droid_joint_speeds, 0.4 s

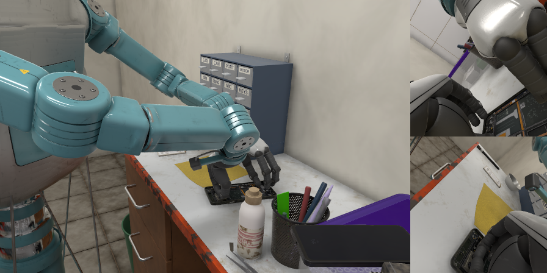R joints 77 -5 -83 45 -78 65 95, 508 93 8, 12 4 -99, -53 85 -3, 0, tips 18 40 106, 20 51 108, 6 44 72. L joints 47 42 -56 96 33 -32 13, 594 160 25, 37 -9 -93, -72 61 -34, 22, tips 15 -28 124, 21 -65 125, 4 -65 125. Torso joints 247. Camera 655 -542 398, -27 90 -35, 96 29 1

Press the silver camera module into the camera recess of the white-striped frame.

[-0.04, -0.05, 0.00, -0.13, 0.00, -0.01, -0.09, 1.00, 0.000, 0.000, 0.000, 0.000, 0.000, 0.000, 0.000, 0.000, -0.007, 0.00, 0.00, 0.00, -0.01, 0.01, 0.00, 0.00, 0.72, 0.000, 0.000, 0.000, 0.000, 0.000, 0.000, 0.000, 0.000, 0.000, 0.000]
